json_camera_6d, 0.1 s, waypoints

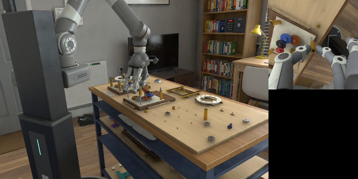R 31 -21 1122, 1 97 24, -56 21 -80, 9, tips 0 -18 175, 30 97 176, 0 14 177, -30 95 176. Base. Camera 461, -5 -95 -30
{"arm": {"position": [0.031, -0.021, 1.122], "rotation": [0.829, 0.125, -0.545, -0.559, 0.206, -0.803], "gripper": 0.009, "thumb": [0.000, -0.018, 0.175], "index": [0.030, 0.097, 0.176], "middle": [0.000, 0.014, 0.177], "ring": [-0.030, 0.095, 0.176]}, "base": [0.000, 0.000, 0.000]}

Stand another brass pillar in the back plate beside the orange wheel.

{"arm": {"position": [0.032, -0.009, 1.126], "rotation": [0.834, 0.123, -0.537, -0.551, 0.212, -0.807], "gripper": 0.000, "thumb": [0.000, -0.006, 0.170], "index": [0.030, 0.098, 0.176], "middle": [0.000, -0.006, 0.168], "ring": [-0.030, 0.095, 0.177]}, "base": [0.000, 0.000, 0.000]}
